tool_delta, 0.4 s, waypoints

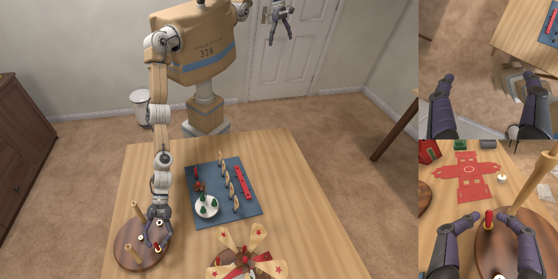R -223 834 284, -8 58 -81, -100 -1 9, 30, tips 0 -23 145, 0 23 146. L 360 461 1170, 17 94 -30, -83 -3 -56, 126, tips 0 75 146, 0 -74 147. Base. Camera 920, -2 71 70, 100 3 0

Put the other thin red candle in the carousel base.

R500500492500500500501t500500501i500501501 L500500500500500500500
